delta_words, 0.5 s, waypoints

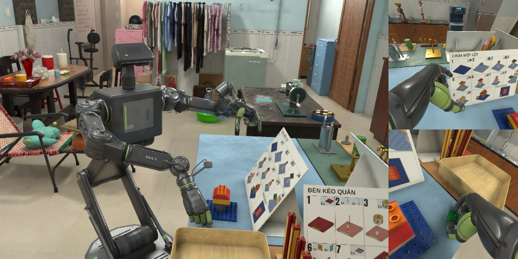R 60 717 1036, 25 96 9, 35 0 -94, 15, tips 17 25 107, 19 67 108, 6 43 65, -10 41 58, -21 40 52. L 256 492 1426, 3 77 -64, -100 0 -4, 54, tips 15 0 124, 15 -94 125, 6 -43 74, -10 -40 66, -22 -40 59. Base. Camera 739, 1 33 94, 100 -3 0

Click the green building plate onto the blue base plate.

R left 1 up 42 away 7 ccw 19 close 15t501515494i502485493m500501497r499502498l500501500 L right 0t500500500m500500499r500500500l501500499 B500500500
